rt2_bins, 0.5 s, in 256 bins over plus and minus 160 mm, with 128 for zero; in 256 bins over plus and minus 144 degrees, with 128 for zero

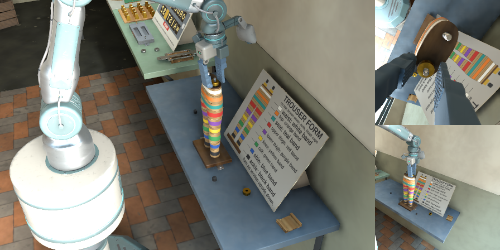R 528 -83 328, 12 2 -99, 98 17 12, 35. Base. Camera -8 -1138 1041, 29 74 -60, 92 -39 -4

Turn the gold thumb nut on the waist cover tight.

0 119 138 128 128 128 181 155 128 128 128
